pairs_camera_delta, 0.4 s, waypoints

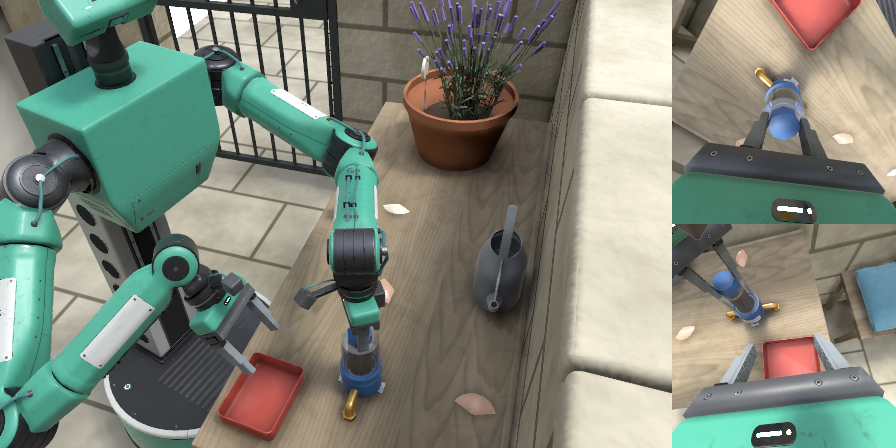R -131 208 963, 58 72 37, -35 63 -69, 85. L 41 196 1006, 6 74 67, -23 -64 73, 44. Camera 974, -5 -75 -66

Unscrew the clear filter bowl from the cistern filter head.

R: position x=+0 y=+0 z=+0 rotation rx=-0.1 ry=+0.0 rz=+0.0 | L: position x=+0 y=+0 z=+0 rotation rx=-3.0 ry=-33.5 rz=-30.5 grip=-10
